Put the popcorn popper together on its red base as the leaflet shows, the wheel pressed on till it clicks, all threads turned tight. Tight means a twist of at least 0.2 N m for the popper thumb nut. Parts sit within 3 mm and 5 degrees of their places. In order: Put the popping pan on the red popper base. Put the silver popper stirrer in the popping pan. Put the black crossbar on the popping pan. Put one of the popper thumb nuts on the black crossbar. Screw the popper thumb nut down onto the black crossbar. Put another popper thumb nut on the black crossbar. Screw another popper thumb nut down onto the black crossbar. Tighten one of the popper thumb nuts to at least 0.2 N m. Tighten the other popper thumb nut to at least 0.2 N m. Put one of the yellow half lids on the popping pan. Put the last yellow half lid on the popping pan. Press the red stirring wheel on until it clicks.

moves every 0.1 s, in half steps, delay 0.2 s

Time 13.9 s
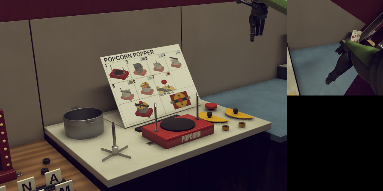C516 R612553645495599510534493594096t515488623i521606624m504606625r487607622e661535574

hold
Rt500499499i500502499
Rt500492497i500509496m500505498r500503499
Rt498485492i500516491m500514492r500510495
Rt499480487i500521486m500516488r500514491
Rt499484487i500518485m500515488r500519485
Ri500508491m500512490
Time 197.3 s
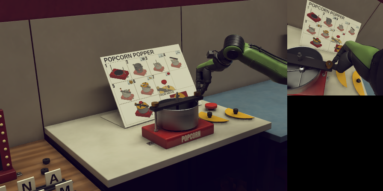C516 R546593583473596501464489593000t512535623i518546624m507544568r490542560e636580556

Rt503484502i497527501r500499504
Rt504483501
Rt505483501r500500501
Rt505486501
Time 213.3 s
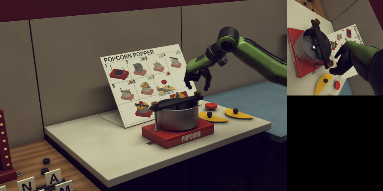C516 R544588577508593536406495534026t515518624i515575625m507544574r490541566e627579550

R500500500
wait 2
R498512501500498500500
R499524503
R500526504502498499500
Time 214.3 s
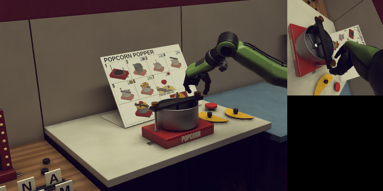C516 R544593578508592538405496531026t515518624i515575625m507544574r490541566e629580550

hold
R500500500
Rt500504500i500496500
Rt500505500
Ri500495500
Rt500504500i500496500
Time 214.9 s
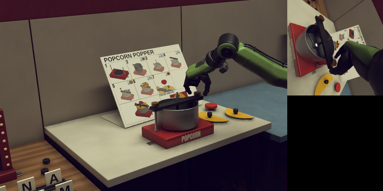C516 R544593578508592538405495530023t515520624i515573625m507544574r490541566e629580550

Rt500504500i500496500
Rt500504500i500495500
Rt500504500i500495500
Rt500504500i500495500
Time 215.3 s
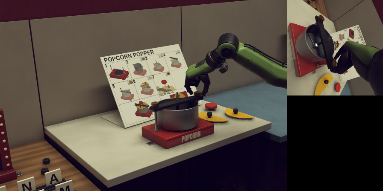C516 R544593578508592538405495530016t515525624i515568625m507544574r490541566e629580550

Rt500504500i500495500
Rt500501500i500498500
Rt501517495i503483494m500500499r500500499
Rt503533486i506468485m500500497r500500497
Rt506542478i509459476
Rm500500497r500500497
Rt506542478i508459476m500500497r500500497
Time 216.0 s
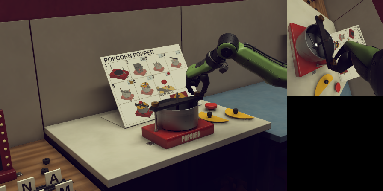C516 R543593578508592538405495530008t515530624i516563625m507544573r490541564e629580550

Ri509459476m500500497
Rm500500497r500501497
hold
Rm500500497r500501497
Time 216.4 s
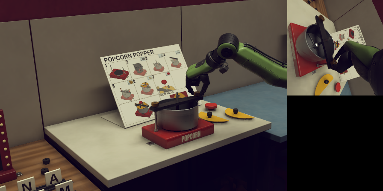C516 R544593578508592538405495530007t514531624i515563625m507544568r490541559e629580550

R500498500498504501500
R499498503493510503500m500500497r500501498
R499498503489518504500
R500498504485524506500
R500498504482530509500t509542477m499501499
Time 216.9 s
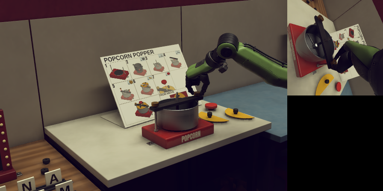C516 R544593578508593535406495535008t514531624i515563625m507544564r490542556e628580550

R500498506482532509500
R502498506483532511500
R502498506485530512500
R504498505485530512500t514542477i508460477
